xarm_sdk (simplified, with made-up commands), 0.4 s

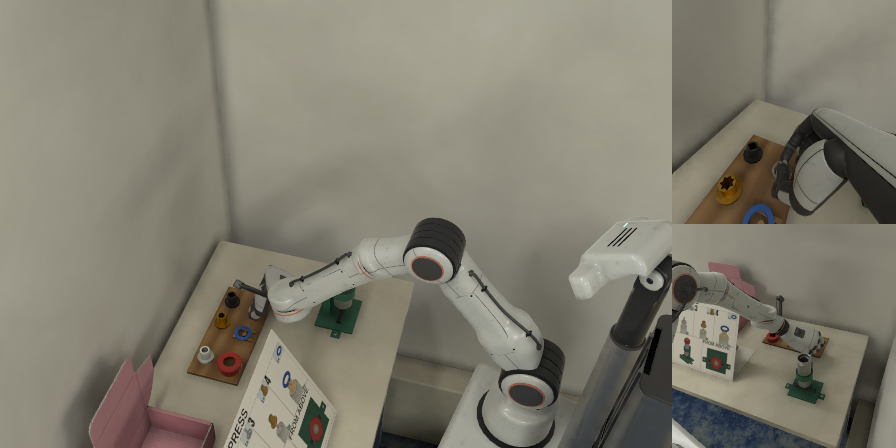R 757 -32 28, 42 11 -90, 26 -97 0, 0, tips 25 51 154, 26 78 157, 9 61 99, -14 57 89, -30 57 79. Base. Camera 24 1007 1593, 31 -63 -71, -88 -47 3
arm.set_servo_cartesian([757.1, -32.4, 28.0, 179.8, -25.8, 15.0])
arm.set_gripper_position(0)
arm.move_thumb(24.8, 50.9, 154.0)
arm.move_index(26.4, 77.5, 156.9)
arm.move_middle(9.2, 61.2, 98.8)
arm.move_ring(-13.8, 57.3, 88.5)
arm.move_little(-29.9, 56.7, 79.4)
base.move(0.0, 0.0, 0.0)

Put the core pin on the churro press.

arm.set_servo_cartesian([756.5, -32.7, 44.8, 179.8, -25.8, 15.0])
arm.move_thumb(25.4, 54.6, 152.4)
arm.move_index(27.1, 73.3, 155.0)
arm.move_middle(9.2, 61.1, 93.1)
arm.move_ring(-13.8, 58.2, 83.2)
arm.move_little(-29.8, 58.1, 75.4)
base.move(-0.2, 0.1, 0.0)
